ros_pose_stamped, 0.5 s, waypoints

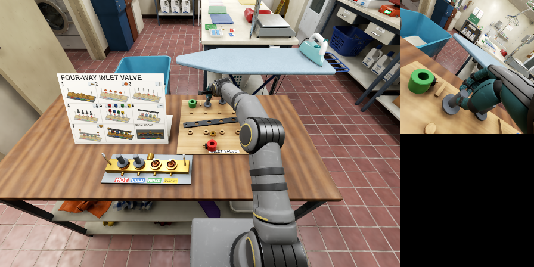R 730 122 934, 18 20 -96, 98 -4 18, 11, tips 13 27 104, 20 51 105, 5 50 105. Base. Camera 18 160 1480, 65 0 -76, 1 -100 0
pose: {position: {x: 0.7302, y: 0.1224, z: 0.9340}, orientation: {x: -0.709, y: -0.692, z: -0.135, w: 0.008}}
gripper: {position: 0.0113}
thumb: {thumb_x: 0.0129, thumb_y: 0.0268, thumb_z: 0.1044}
index: {index_x: 0.0204, index_y: 0.0508, index_z: 0.1050}
middle: {middle_x: 0.0052, middle_y: 0.0505, middle_z: 0.1054}
base: {forward: 0.0000, left: 0.0000, turn_left: 0.000}

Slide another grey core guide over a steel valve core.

pose: {position: {x: 0.6023, y: 0.1949, z: 0.9841}, orientation: {x: -0.503, y: -0.856, z: -0.111, w: 0.037}}
gripper: {position: 0.0000}
thumb: {thumb_x: 0.0128, thumb_y: 0.0336, thumb_z: 0.1024}
index: {index_x: 0.0194, index_y: 0.0489, index_z: 0.1039}
middle: {middle_x: 0.0051, middle_y: 0.0474, middle_z: 0.1041}
base: {forward: 0.0000, left: 0.0002, turn_left: 0.000}
